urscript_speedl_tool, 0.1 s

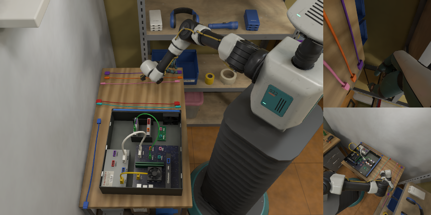R 80 1145 1119, 82 58 2, -1 -3 100, 10, tips 15 29 125, 15 64 125, 6 44 75, -10 40 66, -21 39 59. Base. Camera 1215, 0 81 59, 100 0 0

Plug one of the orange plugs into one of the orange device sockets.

speedl(in_tool([0.074, 0.015, 0.048, -0.02, -0.02, 0.03]), a=5)
rq_move(229)
set_thumb([0.000, 0.000, 0.000])
set_index([0.000, 0.000, 0.000])
set_middle([0.000, 0.000, 0.000])
set_ring([0.000, 0.000, 0.000])
set_little([0.000, 0.000, 0.000])
set_base([0.000, 0.000, 0.00])
